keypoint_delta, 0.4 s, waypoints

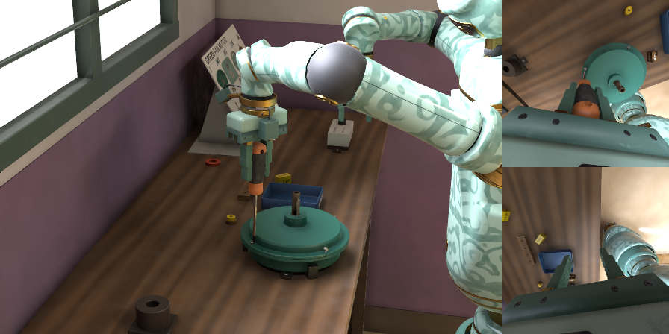R 250 610 1856, 0 100 0, 100 0 -4, 52. L 16 598 1472, -2 100 -2, 79 3 61, 32. Base. Camera 801, 0 37 93, 100 -1 0

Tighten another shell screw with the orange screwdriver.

R500500501501499499501499499 L497502499457500511542501489 B500500500
